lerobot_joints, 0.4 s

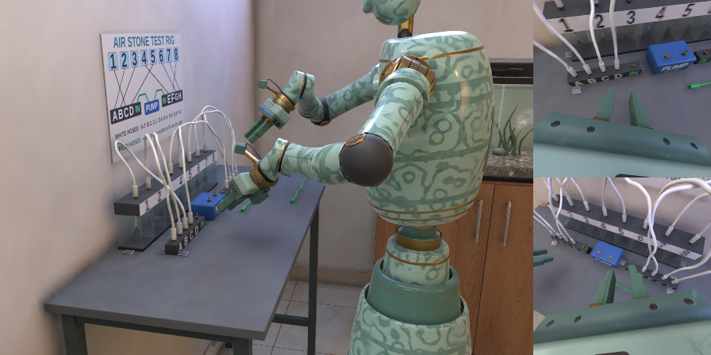R joints 65 20 -64 122 64 -111 79, 495 5 1007, 65 32 -69, 55 -83 13, 25. L joints 35 71 -54 129 35 -57 62, 483 283 889, 73 -16 -67, -35 -92 -16, 25. Torso joints 309. Base. Camera 117 1405 1304, 22 -93 -28, -97 -23 0
{"right_j1.pos": 65.3, "right_j2.pos": 20.2, "right_j3.pos": -64.3, "right_j4.pos": 122.2, "right_j5.pos": 63.9, "right_j6.pos": -110.8, "right_j7.pos": 79.1, "right_grip.pos": 23, "left_j1.pos": 34.7, "left_j2.pos": 71.1, "left_j3.pos": -53.7, "left_j4.pos": 128.5, "left_j5.pos": 35.5, "left_j6.pos": -57.1, "left_j7.pos": 61.8, "left_grip.pos": 23, "t1.pos": 309.0, "forward.pos": 0.0, "left.pos": 0.0, "turn_left.pos": 0.0}

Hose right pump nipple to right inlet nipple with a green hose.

{"right_j1.pos": 67.1, "right_j2.pos": 30.6, "right_j3.pos": -64.0, "right_j4.pos": 129.8, "right_j5.pos": 83.2, "right_j6.pos": -117.7, "right_j7.pos": 74.1, "right_grip.pos": 31, "left_j1.pos": 44.2, "left_j2.pos": 63.0, "left_j3.pos": -58.3, "left_j4.pos": 133.8, "left_j5.pos": 55.3, "left_j6.pos": -81.2, "left_j7.pos": 54.0, "left_grip.pos": 31, "t1.pos": 308.9, "forward.pos": 0.0, "left.pos": -0.1, "turn_left.pos": 0.0}
